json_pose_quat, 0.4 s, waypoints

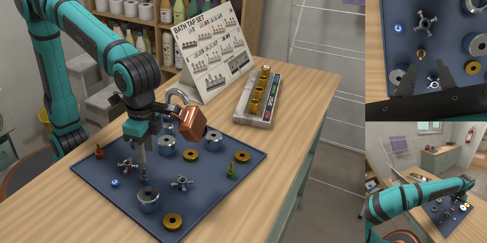R 454 -440 105, 0 1 -100, 33 94 1, 38. Base. Camera 567 -1078 652, -2 82 -58, 100 2 -1
{"arm": {"position": [0.454, -0.440, 0.105], "rotation": [0.001, 0.170, 0.985, 0.006], "gripper": 0.038}, "base": [0.000, 0.000, 0.000]}

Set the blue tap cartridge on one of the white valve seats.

{"arm": {"position": [0.445, -0.449, 0.096], "rotation": [-0.002, 0.169, 0.986, 0.003]}}
